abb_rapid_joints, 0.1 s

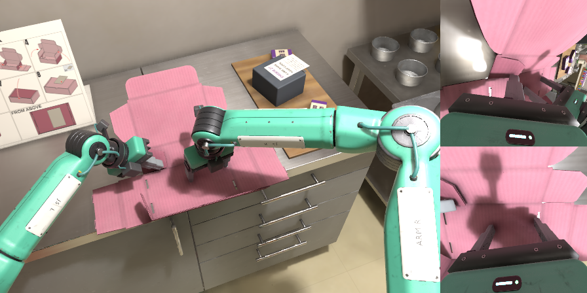R joints 118 26 -117 91 -75 68 -129, 667 -110 16, 22 3 -97, 14 -99 0, 88. L joints 86 26 -74 77 -78 67 -137, 716 9 33, 14 -64 -76, -14 -77 62, 0. Torso joints 441. Base. Camera 105 15 786, 62 -18 -76, -32 -95 -4
T_ROB_R: MoveAbsJ [118.1,25.6,-117.1,90.6,-74.7,68.4,-129.3], vmax, fine, tool0;
T_ROB_R: g_MoveTo 88.5;
T_ROB_L: MoveAbsJ [86.1,25.7,-73.9,77.2,-77.8,67.0,-136.9], vmax, fine, tool0;
T_ROB_L: g_MoveTo 0.0;
Set_torso [440.5];
Set_base [0.0,0.0,0.0];

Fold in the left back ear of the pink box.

T_ROB_R: MoveAbsJ [117.2,25.4,-117.8,90.9,-75.3,67.9,-129.3], vmax, fine, tool0;
T_ROB_R: g_MoveTo 88.7;
T_ROB_L: MoveAbsJ [87.3,29.2,-74.3,85.2,-79.6,66.7,-131.6], vmax, fine, tool0;
Set_torso [439.6];
Set_base [0.1,0.0,0.0];
